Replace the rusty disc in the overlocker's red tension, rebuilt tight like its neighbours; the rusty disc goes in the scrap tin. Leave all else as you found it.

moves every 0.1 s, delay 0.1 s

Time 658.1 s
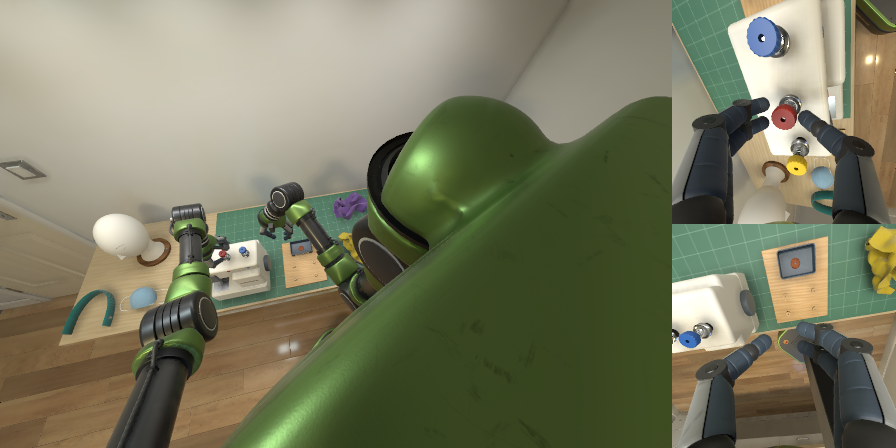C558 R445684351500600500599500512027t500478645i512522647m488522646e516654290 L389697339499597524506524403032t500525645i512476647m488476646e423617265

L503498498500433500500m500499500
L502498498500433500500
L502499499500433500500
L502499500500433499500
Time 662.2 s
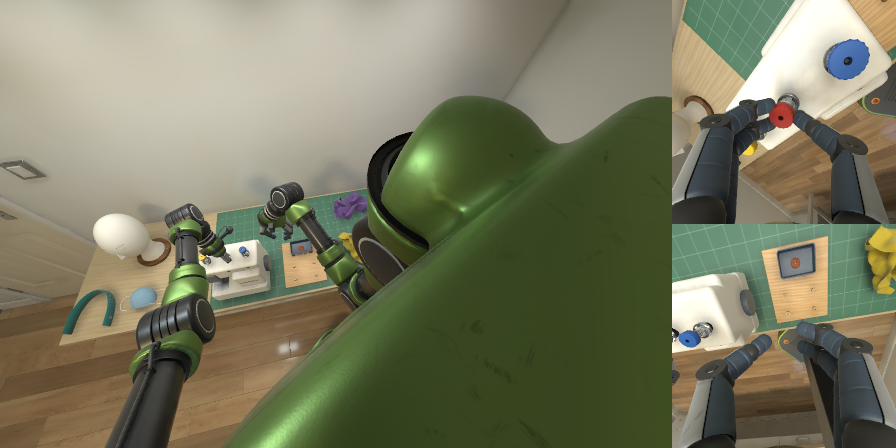C558 R445684352500600500599500512027t500478645i512522647m488522646e516654291 L389697339488597522550525417017t500517644i512483646m488485646e422618265

L497498499499569501500
L498498499499561501500
L498498499500551501500
L499498499500544501500
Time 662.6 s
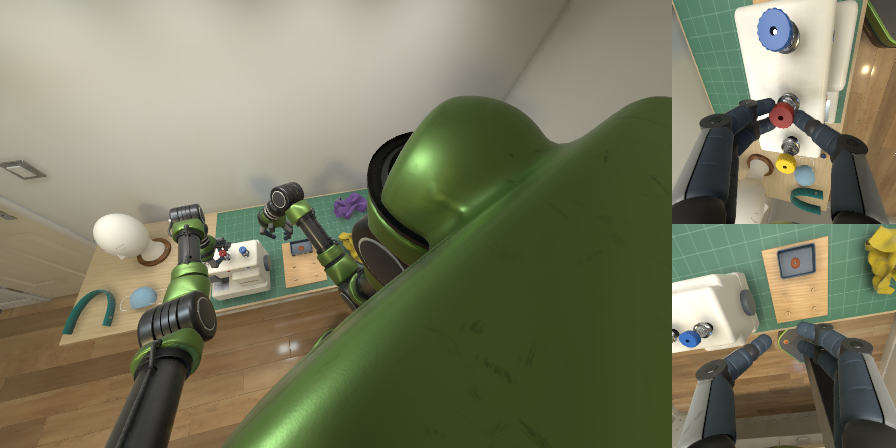C558 R445684352500600500599500512027t500478645i512522647m488522646e516654291 L388697339504597524488524404017t500517644i512482646m488485646e423618265

L499498499501541501500
L499498499500540501500t500481492i500515494m500515494
L500498499500538501500t500480492i500516494
L500498499500530501500t500479491i500517493m500517493
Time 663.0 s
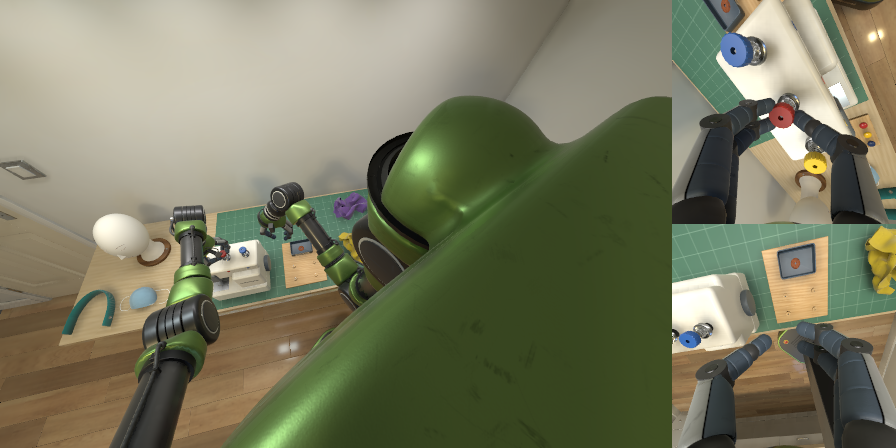C558 R445684351500600500599500512027t500478645i512522647m488522646e516654290 L388697338514597519444524421017t500517644i512482646m488485646e424619264

L500499499501522500500
L500499499501516500500
L500498499501514500500
L501498498501513500500t500481492i500515494m500515494
